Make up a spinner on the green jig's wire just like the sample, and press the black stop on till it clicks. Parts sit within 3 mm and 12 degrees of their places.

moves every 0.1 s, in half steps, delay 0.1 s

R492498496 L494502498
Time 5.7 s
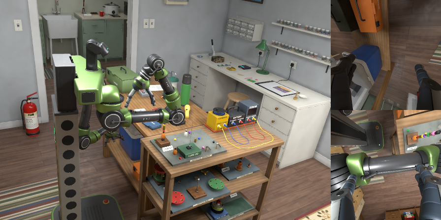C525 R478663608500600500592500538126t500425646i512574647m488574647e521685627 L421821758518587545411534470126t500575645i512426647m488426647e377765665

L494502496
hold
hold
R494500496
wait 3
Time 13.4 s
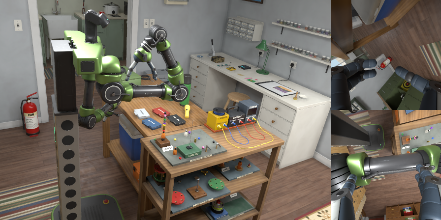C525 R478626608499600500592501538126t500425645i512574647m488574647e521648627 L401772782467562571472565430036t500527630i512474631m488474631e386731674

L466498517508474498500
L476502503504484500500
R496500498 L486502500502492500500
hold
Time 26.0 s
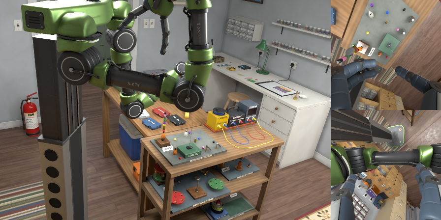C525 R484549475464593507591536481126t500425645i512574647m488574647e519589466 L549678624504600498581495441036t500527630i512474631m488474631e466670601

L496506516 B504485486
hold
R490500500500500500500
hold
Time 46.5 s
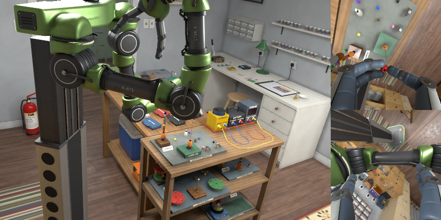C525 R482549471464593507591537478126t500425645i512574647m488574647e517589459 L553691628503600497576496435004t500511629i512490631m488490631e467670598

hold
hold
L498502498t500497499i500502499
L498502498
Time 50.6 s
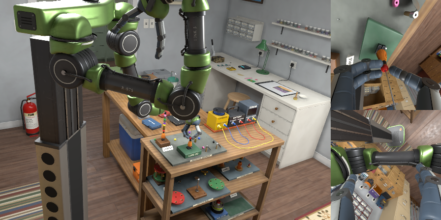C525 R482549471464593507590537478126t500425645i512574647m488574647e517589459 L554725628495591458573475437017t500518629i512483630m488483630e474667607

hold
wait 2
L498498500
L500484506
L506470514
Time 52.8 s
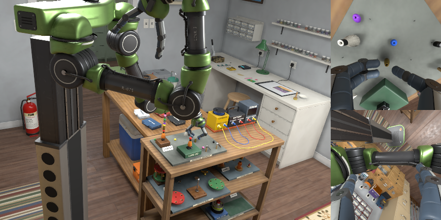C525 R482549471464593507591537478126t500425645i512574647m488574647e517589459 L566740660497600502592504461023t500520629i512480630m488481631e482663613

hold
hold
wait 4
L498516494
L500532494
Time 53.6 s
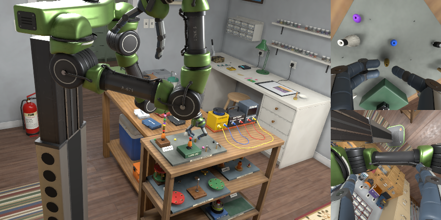C525 R482549471464593507590537478126t500425645i512574647m488574647e517589459 L567740660497600502592504461023t500520629i512480630m488481631e482663613

L500546494
L498544496
L494530496
hold
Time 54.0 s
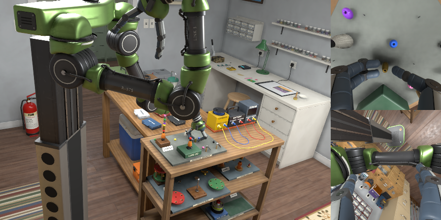C525 R482549471464593507591537478126t500425645i512574647m488574647e517589459 L567748660497600501592504461023t500520629i512480630m488481631e485662614

hold
hold
hold
Lt500497500i500504500m500504500
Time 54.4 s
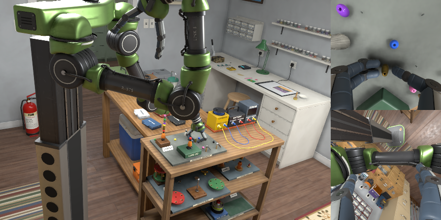C525 R482549471464593507591537478126t500425645i512574647m488574647e517589459 L567749660497600502592503461022t500520629i512481630m488481631e485662614

L496500496t500496500m500505500
Lt500496500i500505500m500505500
Lt500496500i500505500m500505500
Lt500496500i500505500m500505500
Lt500496501i500505500m500505500
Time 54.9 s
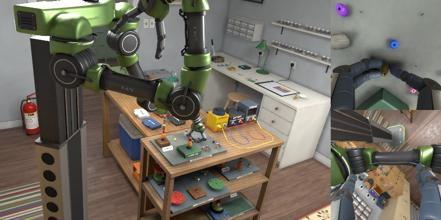C525 R482549471464593507590537478126t500425645i512574647m488574647e517589459 L567749660497600502592503461012t500516629i512486630m488487631e485662614

Lt500496501i500505500m500505500
Lt500496501i500505500m500505500
Lt500501500i500499500m500505500
Lt500498499i500501499m500501499
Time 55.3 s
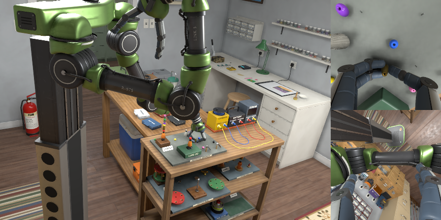C525 R482549471464593507591537478126t500425645i512574647m488574647e517589459 L567748660497600502592503461004t500512630i512491631m488491631e485662614

L494498498t500497498
L496484498i500502499
L496464496500502500500m500501499
L492432488i500503499m500502499
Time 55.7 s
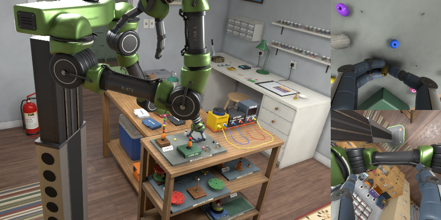C525 R482549471464593507590537478126t500425645i512574647m488574647e517589459 L567748660497600502592504461004t500512629i512490630m488491631e484662614

L485410476500504500500
L477396461500506500500
L473392453500506500500
L471394447500508500500
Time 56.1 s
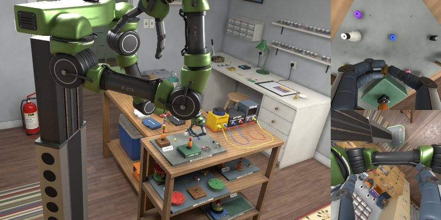C525 R482549471464593507590537478126t500425645i512574647m488574647e517589459 L565732655497600502591503458004t500512629i512491630m488491631e477666608

L471394447
L473392451500508500500
L473390455498506502500
L473390455498508502500
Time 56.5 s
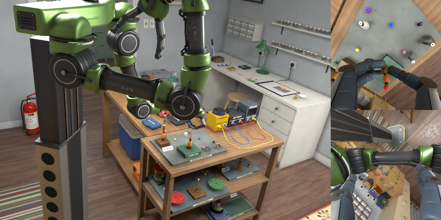C525 R482549471464593507590537478126t500425645i512574647m488574647e517589459 L561713647498600503589503454004t500512629i512491631m488491631e472668603

L471394451498508502500
L470406439500508500500
L468422429500506500500
L472450431500504500500
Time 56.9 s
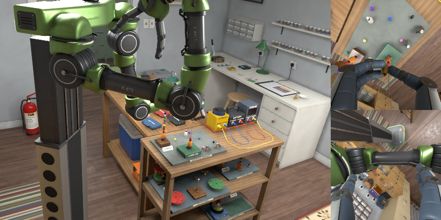C525 R482549471464593507590537478126t500425645i512574647m488574647e517589459 L556695638498600502587503450004t500512629i512491631m488491631e470669600

L477476443500504502500
L485494466
hold
hold
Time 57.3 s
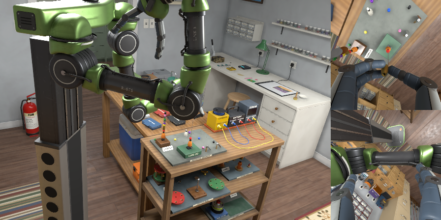C525 R482549471464593507591537478126t500425645i512574647m488574647e517589459 L553690629497600503586504449004t500512629i512491631m488491631e467670597

L496502498498500500500
hold
hold
L502502496500500502500
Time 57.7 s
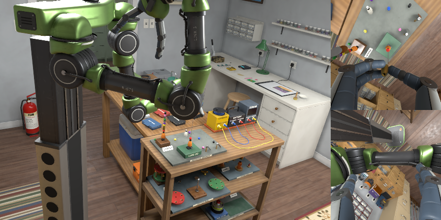C525 R482549471464593507590537478126t500425645i512574647m488574647e517589459 L553691629497600502586504449004t500512629i512491631m488491631e467670597

L506506496
L508510496502500502500
L506512498
L502514498
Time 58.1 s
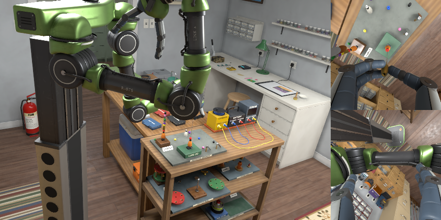C525 R482549471464593507591537478126t500425645i512574647m488574647e517589459 L554692629496600502586505449004t500512629i512491631m488491631e468670597

L498516498
L496520498
L496524498
L496534498496500498500
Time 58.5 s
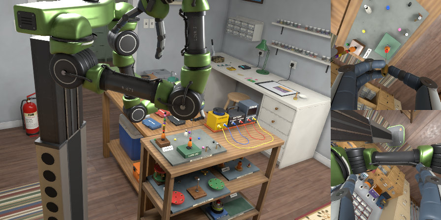C525 R482549471464593507591537478126t500425645i512574647m488574647e517589459 L555695629496600503586505449004t500512629i512491631m488491631e467670597

L496542498490500498500
L496544500482500498500
L496538500474500495500
L496532500470500493500t500499500i500502499
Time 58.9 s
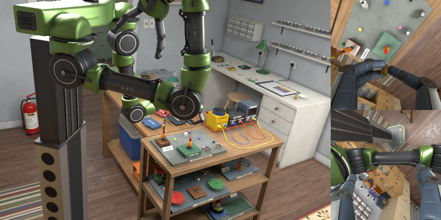C525 R482549471464593507591537478126t500425645i512574647m488574647e517589459 L555702628496600496586501448004t500512629i512491630m488491631e466670597

L496528500470500493500
L496526500470502495500i500501499
L496526500470502495500
L496528500470504495500t500498499
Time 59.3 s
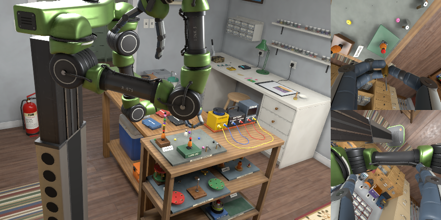C525 R482549471464593507591537478126t500425645i512574647m488574647e517589459 L555706628500597477585488449004t500513630i512491630m488491631e467670600

L496532500472504493500
L496544498476504495500
L496554498480502495500
L496560498488502498500
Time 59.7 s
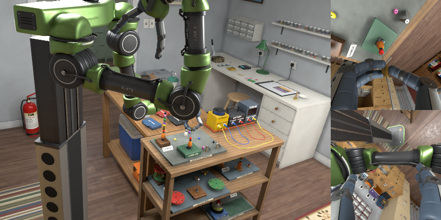C525 R482549471464593507591537478126t500425645i512574647m488574647e517589459 L555713628502592462584478450005t500513630i512491629m488491631e469669603

L496554498
L496536498t500497498i500500501
hold
hold
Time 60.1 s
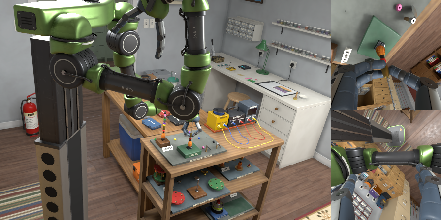C525 R482549471464593507591537478126t500425645i512574647m488574647e517589459 L555721628502591458583475450005t500513630i512491629m488491631e469669603

hold
Lt500498499
Lt500499500m500501500
Lt500501500i500499500m500499500
Lt500502500i500497500m500498500
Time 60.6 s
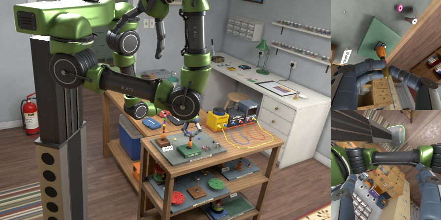C525 R482549471464593507591537478126t500425645i512574647m488574647e517589459 L555721628502591458583475450005t500513630i512492629m488491631e469669603

Lt500503499i500496500m500496499
Lt500504500i500494501m500495500
Lt500506500i500489502m500489500
Lt500505500i500489502m500492500
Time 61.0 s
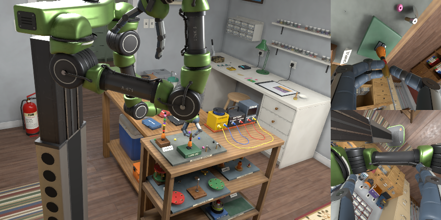C525 R482549471464593507590537478126t500425645i512574647m488574647e517589459 L554721628502591458583475450013t500517630i512487629m488486631e469669603

Li500494501
hold
hold
hold
L498498500
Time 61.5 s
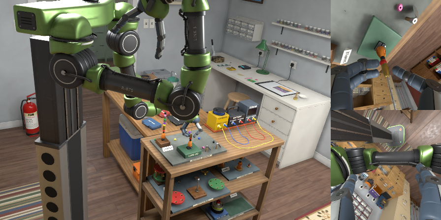C525 R482549471464593507590537478126t500425645i512574647m488574647e517589459 L554721628502591458583475450025t500521630i512479631m488480631e469669603

L500484504
L502470510
L511464524
L517476538
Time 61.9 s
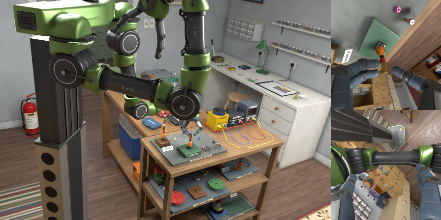C525 R482549471464593507591537478126t500425645i512574647m488574647e517589459 L555717630502591458583475450025t500521630i512479631m488479631e470668604

L505502554508506498500
L480530564516512496500
L454552569522518495500
L438564568526520493500
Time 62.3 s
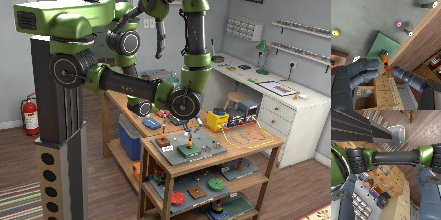C525 R482549471464593507590537478126t500425645i512574647m488574647e517589459 L554721641502594465580478444025t500521630i512479631m488479631e473667609

L430570568528522491500
L430572568528522489500
L428570566528522489500
L430566560526520489500
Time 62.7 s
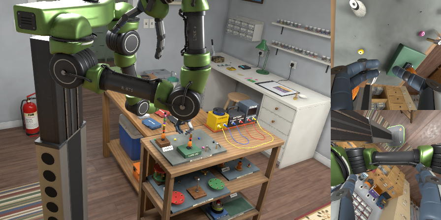C525 R482549471464593507591536478126t500425645i512574647m488574647e517589459 L543733653504598480570483431025t500521630i512479631m488479631e470667610

L439558546522516491500
L453546531516512492500
L472528515
L486512504504504498500
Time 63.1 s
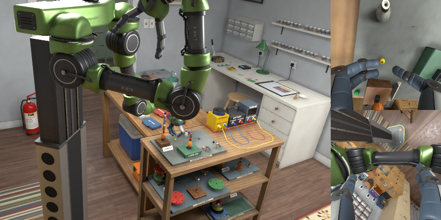C525 R482549471464593507591537478126t500425645i512574647m488574647e517589459 L534742661508599490563487424025t500521630i512479631m488479631e467668610

L494502500
hold
hold
L500512498
L502526498
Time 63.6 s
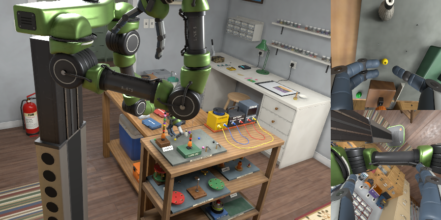C525 R482549471464593507590537478126t500425645i512574647m488574647e517589459 L534742661508599490563488423025t500521630i512479631m488479631e467668610

L502536498
L498534498
L496522498
hold
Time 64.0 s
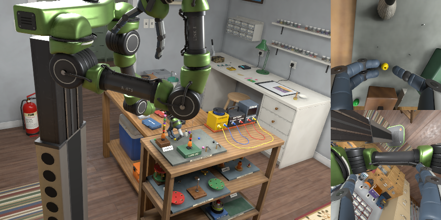C525 R482549471464593507591537478126t500425645i512574647m488574647e517589459 L535748661508599490563488423025t500521630i512479631m488479631e468667612

hold
Lm500500501
Li500500501
Lt500495500i500504501m500504501
Lt500494499i500505500m500505500
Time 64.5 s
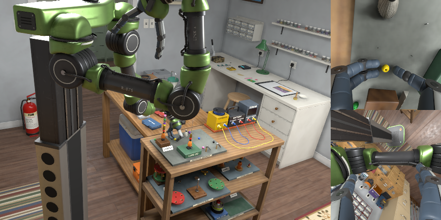C525 R482549471464593507591537478126t500425645i512574647m488574647e517589459 L534749661508599491563488423024t500521630i512480630m488480630e468667612

Li500505500m500505500
Lt500495500i500505500m500505500
Lt500495500i500505500m500505500
Lt500495500i500505500m500505500
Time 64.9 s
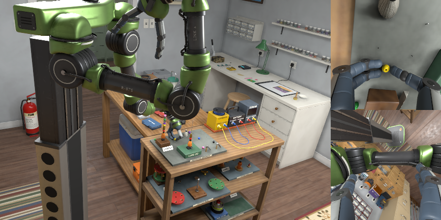C525 R482549471464593507591537478126t500425645i512574647m488574647e517589459 L534749661508599491563488423011t500514629i512486630m488486630e468667612

L498500498t500495500i500505500m500505500
Lt500499500i500505500m500505500
Lt500499499i500500499m500500499
Lt500497498i500500499m500501499
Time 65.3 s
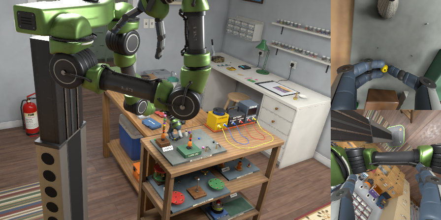C525 R482549471464593507590537478126t500425645i512574647m488574647e517589459 L535749661508599490563488423005t500512630i512490631m488490631e468667612

L498498498m500500499
L498482498t500496498i500502499m500502499
L500460496502498500500
L514432490500496500500
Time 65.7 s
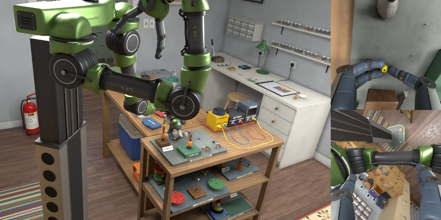C525 R482549471464593507590537478126t500425645i512574647m488574647e517589459 L535747661508599490563488423004t500510629i512489630m488489630e467668611

L529410481500494500500
L539398469498494500500
L539394461500492500500
L535392453498492500500
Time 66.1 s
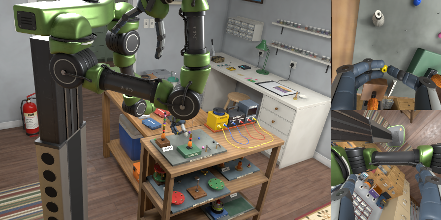C525 R482549471464593507591537478126t500425645i512574647m488574647e517589459 L540732658508599491565488425004t500510629i512489630m488489630e467669607

L527392447500490500500
L521390447500490500500
L519390446500490500500
L521390449498490498500
